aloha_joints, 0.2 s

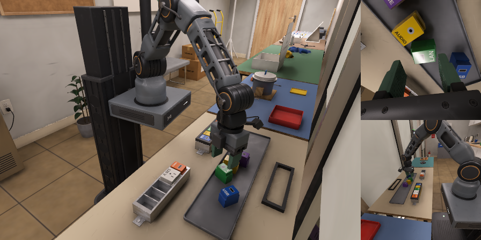R joints 31 38 95 0 47 -93, 480 -256 82, 0 0 -100, 88 -48 0, 54. Torso joints 481. Base. Camera 567 -761 481, -37 79 -49, 90 44 2
[0.547, 0.656, 1.657, -0.005, 0.828, -1.616, 0.57, 0.481, 0.000, 0.000, 0.000]

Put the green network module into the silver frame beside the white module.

[0.547, 0.659, 1.658, -0.002, 0.821, -1.620, 0.57, 0.481, 0.000, 0.000, 0.000]
